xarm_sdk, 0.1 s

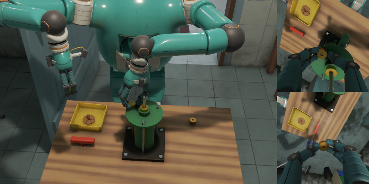R 504 -239 301, 14 6 -99, 91 38 15, 15, tips 0 -16 144, 12 15 146, -12 16 146. L 470 -29 201, 5 -14 -99, -34 93 -15, 21, tips 0 19 145, 12 -18 147, -12 -20 146. Base. Camera 1347 -26 1049, -74 1 -67, 3 100 -1
right.set_servo_cartesian([503.9, -239.0, 301.2, 171.2, -0.2, 112.4])
right.set_gripper_position(102)
right.move_thumb(0.0, -16.4, 144.1)
right.move_index(11.5, 15.2, 145.6)
right.move_middle(-11.5, 16.5, 146.0)
left.set_servo_cartesian([469.8, -28.8, 201.4, -171.2, -0.1, -160.1])
left.set_gripper_position(144)
left.move_thumb(0.0, 19.4, 144.6)
left.move_index(11.5, -18.3, 146.6)
left.move_middle(-11.5, -19.9, 146.4)
base.move(0.0, 0.0, 0.0)

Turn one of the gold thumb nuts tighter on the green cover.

right.set_servo_cartesian([503.9, -238.8, 301.4, 171.2, -0.2, 112.4])
right.set_gripper_position(0)
right.move_thumb(0.0, 2.6, 135.1)
right.move_index(11.5, 0.3, 139.6)
right.move_middle(-11.5, -0.5, 139.0)
left.set_servo_cartesian([469.5, -29.1, 202.2, -171.2, -0.1, -151.0])
left.set_gripper_position(179)
left.move_thumb(0.0, 21.6, 144.6)
left.move_index(11.5, -20.2, 146.4)
left.move_middle(-11.5, -22.1, 146.3)
base.move(0.0, -0.1, 0.0)
